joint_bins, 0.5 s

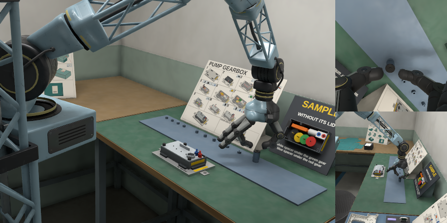R joints 49 55 31 89 -37 46 -125, 716 -349 62, 0 0 -100, -55 84 0, 29, tips 0 -28 158, 30 125 157, 0 25 160, -30 124 157. Torso joints 539. Camera -465 -759 579, 79 53 -32, 57 -82 5

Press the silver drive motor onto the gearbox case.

125 135 124 126 125 122 130 49 128 128 128 128 128 128 128 128 128 128 128 128 128
